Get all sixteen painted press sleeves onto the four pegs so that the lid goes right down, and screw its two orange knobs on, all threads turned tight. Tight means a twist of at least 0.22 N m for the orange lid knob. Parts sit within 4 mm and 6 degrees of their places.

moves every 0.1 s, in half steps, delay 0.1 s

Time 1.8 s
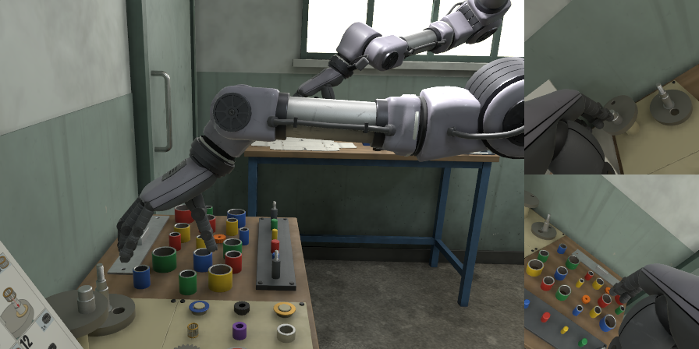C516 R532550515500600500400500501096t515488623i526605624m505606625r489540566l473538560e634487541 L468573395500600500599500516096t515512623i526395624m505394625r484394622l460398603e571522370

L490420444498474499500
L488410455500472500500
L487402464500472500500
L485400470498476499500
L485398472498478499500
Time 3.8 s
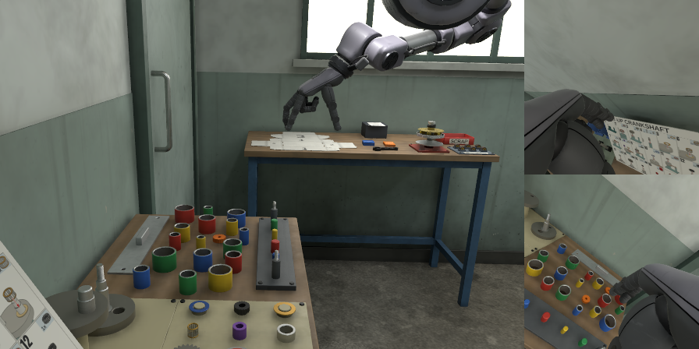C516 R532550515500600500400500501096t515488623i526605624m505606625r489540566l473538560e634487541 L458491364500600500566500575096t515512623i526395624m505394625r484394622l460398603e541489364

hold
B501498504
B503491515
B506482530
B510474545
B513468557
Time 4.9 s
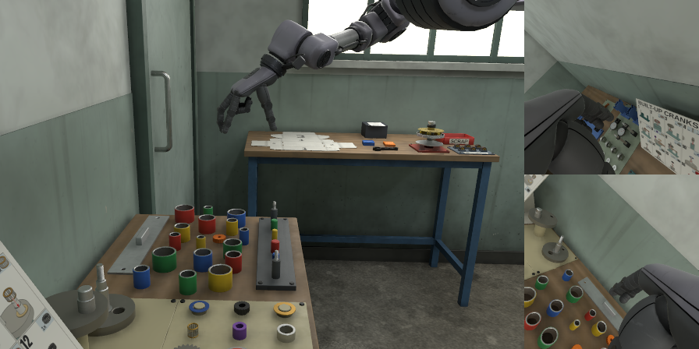C516 R484550502500600500406500465096t515488623i526605624m505606625r489540566l473538560e574487562 L469491334500600500534500594096t515512623i526395624m505394625r484394622l460398603e546489364

B513469556
B510474547
B507482532
B504490517
hold
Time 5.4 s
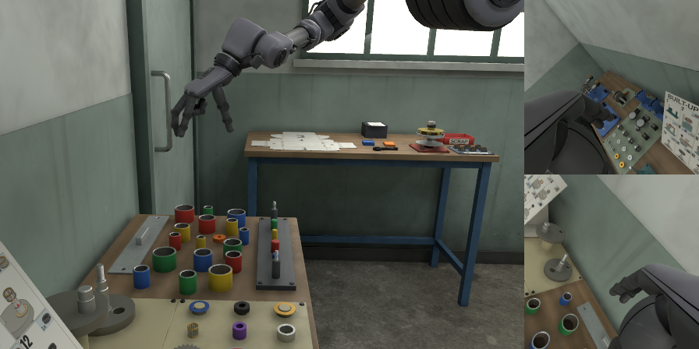C516 R469550493500600500411500454096t515488623i526605624m505606625r489540566l473538560e546487564 L476491325500600500522500598096t515512623i526395624m505394625r484394622l460398603e549489364

hold
hold
hold
hold
R500504500e500504500 L500504500
R500516500e500516500 L500516500e500516500
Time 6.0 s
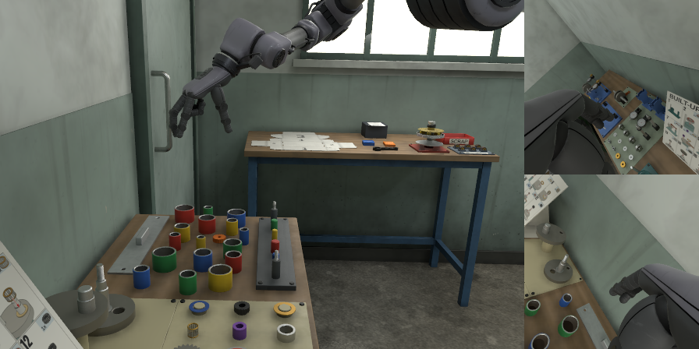C516 R470550493500600500411500454096t515488623i526605624m505606625r489540566l473538560e546487564 L476491325500600500522500598096t515512623i526395624m505394625r484394622l460398603e549489364

R500532500e501534498 L500534500e500532500
R500546500e509560494 L500546500e502544501
R500552500e515572489 L500550500e502548501
R500546497e510560493 L500546500e502544501
R500544500e502548497 L500544500e500544500
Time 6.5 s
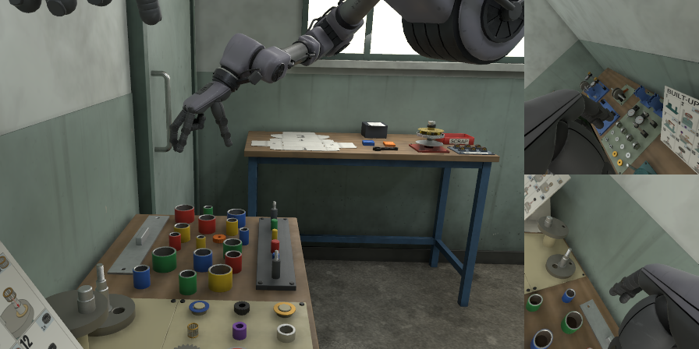C516 R470562493500600500411500454096t515488623i526605624m505606625r489540566l473538560e549502562 L476503325500600500522500598096t515512623i526395624m505394625r484394622l460398603e549500364

R500540500e500540500 L500542500e500542500
R500536500e495530504 L500536500e498538499
R500526500e481500513 L500526500e497532498
Re482488512
hold
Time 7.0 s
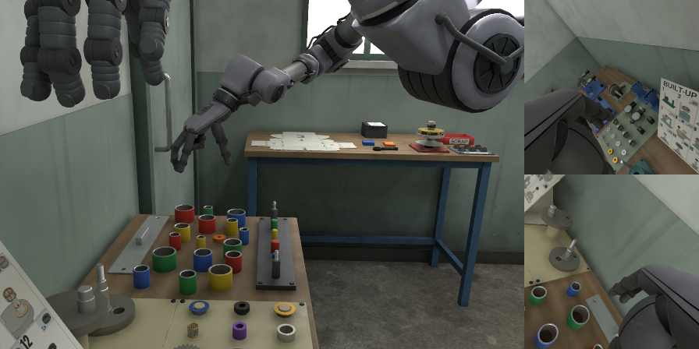C516 R470570493500600500411500454096t515488623i526605624m505606625r489540566l473538560e546506564 L476511325500600500522500598096t515512623i526395624m505394625r484394622l460398603e549509364

hold
hold
hold
R499510502t500502501i500498501m500498500
R498524503t500505501i499495501m500494500
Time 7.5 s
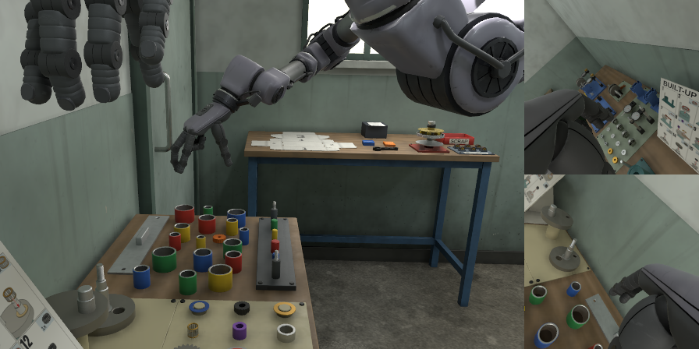C516 R469570493500600500411500454096t515488623i526605624m505606625r489540566l473538560e547508563 L476511325500600500522500598096t515512623i526395624m505394625r484394622l460398603e549509364

R495546507499502502500t500508501i499491501m500491500
R495568511499504502500t500510501i499490500m500490500
R492588514499504502500t500511500i499490500m500489500
R491598516500504503500t500511500i499491500m500489500
R490600517500504503500t500511500i499490500m500489500
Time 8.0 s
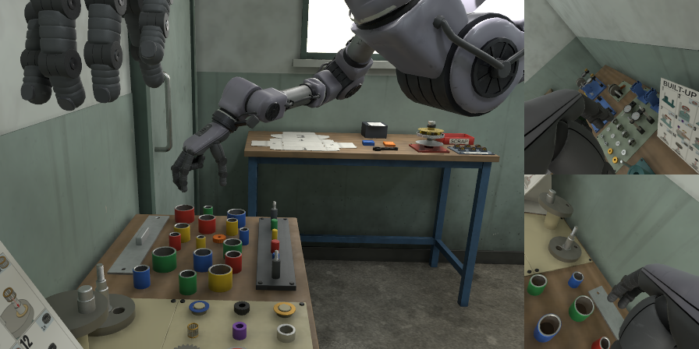C516 R468587496499600499410499456074t515502625i525591626m505592625r489540566l473538560e559532549 L476511325500600500522500598096t515512623i526395624m505394625r484394622l460398603e549509364

R491594516499504504500t500511500i499490500m500489500
R492578514499504504500t500511500i499489500m500489500
R495566511t500510500i499489500m500489500
R495542507t500508500i500495500m500495500
R497526505500502500500t500502500i500496500m500496500 L500500500
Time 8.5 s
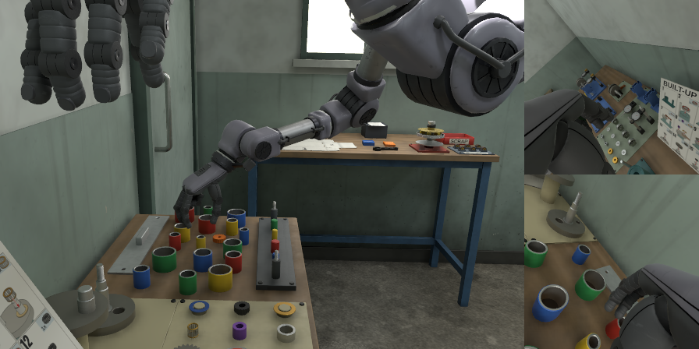C516 R466609499497600499409497458041t515518625i523574626m505574625r489540566l473538560e563542538 L476511325500600500522500598096t515512623i526395624m505394625r484394622l460398603e549509364

Rt500503500
Rt500504499i500496499m500496499r500500499l500500499
R500500500t500501500i500499500m500499500r500500499
Rr500501500
R502502501t499500500i500499500m500499500r500500501
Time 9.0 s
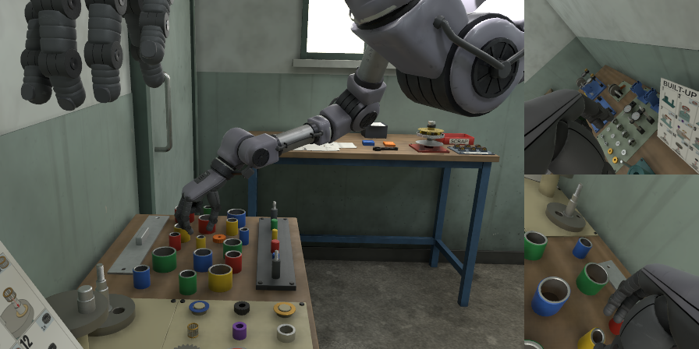C516 R465611500497600499409497459034t515522624i523571626m505571625r489540566l473538559e563543537 L476511325500600500522500598096t515512623i526395624m505394625r484394622l460398603e549509364

R503514502t500502500m500499500
R504526501t501510498i500495499m500496499r500500498l500500499
R503530500t500502500i500499500m500499500r500500499l500500501
R500528500t500505499i500497499m500497499l500500501
R500520500t499497501i500500501m500500501r500500501
